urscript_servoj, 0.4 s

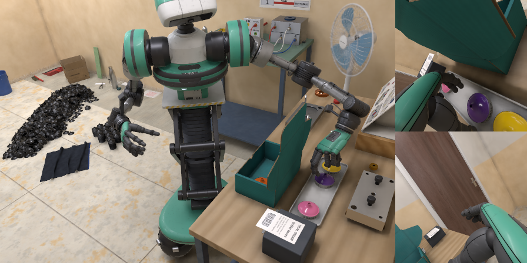R joints -28 14 14 138 82 -38 13, 387 -151 1034, 34 91 -24, 93 -29 25, 96, tips 15 -12 123, 21 106 124, 4 106 125, -13 107 122, -28 104 102. L joints 17 62 -3 82 94 -77 -80, 476 449 922, 19 7 -98, -38 93 0, 76, tips 15 -1 125, 24 -92 125, 6 -92 125, -10 -40 66, -22 -39 60. Torso joints 301. Base. Camera 1273 55 1651, -83 -3 -56, 2 100 -9
servoj([-0.4936, 0.2406, 0.2523, 2.4106, 1.4304, -0.6600, 0.2225]) # right
rq_move(0) # right
set_thumb([0.015, -0.012, 0.123]) # right
set_index([0.021, 0.106, 0.124]) # right
set_middle([0.004, 0.106, 0.125]) # right
set_ring([-0.013, 0.107, 0.122]) # right
set_little([-0.028, 0.104, 0.102]) # right
servoj([0.2991, 1.0750, -0.0513, 1.4257, 1.6439, -1.3375, -1.3932]) # left
rq_move(52) # left
set_thumb([0.015, -0.001, 0.125]) # left
set_index([0.024, -0.092, 0.125]) # left
set_middle([0.006, -0.092, 0.125]) # left
set_ring([-0.010, -0.040, 0.066]) # left
set_little([-0.022, -0.039, 0.060]) # left
set_torso([0.301])
set_base([0.000, 0.000, 0.0000])

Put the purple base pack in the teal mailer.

servoj([0.2949, 1.0699, -0.0536, 1.4234, 1.6386, -1.3302, -1.3960]) # left
set_thumb([0.015, 0.000, 0.125]) # left
set_little([-0.021, -0.039, 0.059]) # left
set_base([0.000, 0.000, -0.0003])
